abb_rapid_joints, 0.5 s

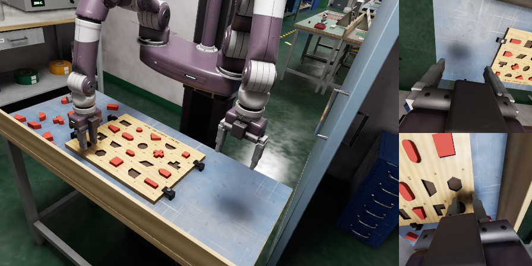R joints -10 61 6 97 2 16 -84, 459 -114 62, -1 1 -100, 100 5 -1, 33. L joints 32 25 14 110 0 30 -32, 372 381 235, 1 0 -100, 0 -100 0, 94. Torso joints 798. Base. Camera 953 564 682, -74 -39 -55, -54 83 15
T_ROB_R: MoveAbsJ [-10.3,61.5,5.7,97.2,1.6,16.0,-83.8], vmax, fine, tool0;
T_ROB_R: g_MoveTo 32.7;
T_ROB_L: MoveAbsJ [31.8,25.3,14.2,110.1,0.5,29.9,-32.2], vmax, fine, tool0;
T_ROB_L: g_MoveTo 94.0;
Set_torso [798.3];
Set_base [0.0,0.0,0.0];

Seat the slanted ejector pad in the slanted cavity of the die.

T_ROB_R: MoveAbsJ [10.4,62.8,5.5,92.7,-0.3,19.7,-103.8], vmax, fine, tool0;
T_ROB_L: MoveAbsJ [31.8,25.3,14.1,110.2,0.4,29.9,-32.1], vmax, fine, tool0;
Set_base [-0.2,0.0,0.0];
